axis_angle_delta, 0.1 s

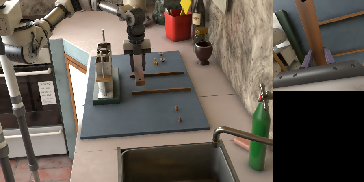R 698 27 96, 0 0 -100, 100 -1 0, 35. Base. Camera 641 -1421 767, 3 88 -48, 100 -6 -6

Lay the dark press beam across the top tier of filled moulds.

position: -1.4 0.0 5.2; rotation: 0.44 0.87 -0.24 0.2; gripper: 2.7
base: 0.0 0.0 0.0
